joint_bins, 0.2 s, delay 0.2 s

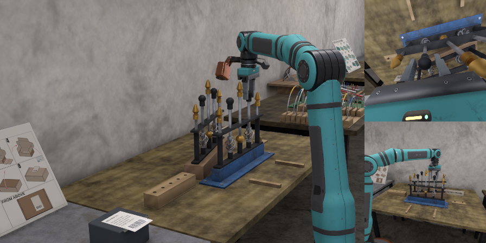R joints 32 7 82 0 90 -42, 626 -352 1054, 1 -1 -100, -17 98 -1, 46. Base. Camera -493 1232 1410, 67 -70 -23, -73 -68 -3

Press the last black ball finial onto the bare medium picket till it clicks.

129 128 120 128 136 127 107 128 128 128
